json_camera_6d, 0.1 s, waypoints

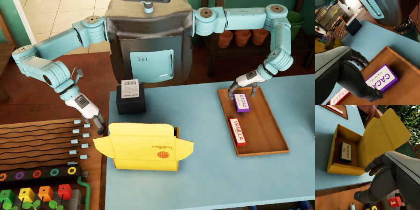R -226 71 1021, 4 68 73, 78 43 -45, 57, tips 15 11 124, 21 83 126, 4 83 125. L 361 -43 1222, 4 68 73, 100 -4 -1, 72, tips 15 -3 125, 21 -90 125, 4 -91 125. Base. Camera 1796, -4 -68 -73
{"right": {"position": [-0.226, 0.071, 1.021], "rotation": [0.619, -0.588, 0.520, 0.784, 0.431, -0.447], "gripper": 0.057, "thumb": [0.015, 0.011, 0.124], "index": [0.021, 0.083, 0.126], "middle": [0.004, 0.083, 0.125]}, "left": {"position": [0.361, -0.043, 1.222], "rotation": [-0.024, -0.730, 0.684, 0.999, -0.045, -0.013], "gripper": 0.072, "thumb": [0.015, -0.003, 0.125], "index": [0.021, -0.090, 0.125], "middle": [0.004, -0.091, 0.125]}, "base": [0.000, 0.000, 0.000]}

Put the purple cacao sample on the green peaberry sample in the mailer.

{"right": {"position": [-0.226, 0.071, 1.021], "rotation": [0.620, -0.588, 0.520, 0.784, 0.431, -0.447], "gripper": 0.058, "thumb": [0.015, 0.012, 0.124], "index": [0.021, 0.083, 0.126], "middle": [0.004, 0.082, 0.125]}, "left": {"position": [0.363, -0.017, 1.250], "rotation": [-0.029, -0.729, 0.684, 0.999, -0.048, -0.009], "gripper": 0.063, "thumb": [0.015, -0.008, 0.125], "index": [0.021, -0.085, 0.125], "middle": [0.004, -0.086, 0.125]}, "base": [0.000, 0.000, 0.001]}
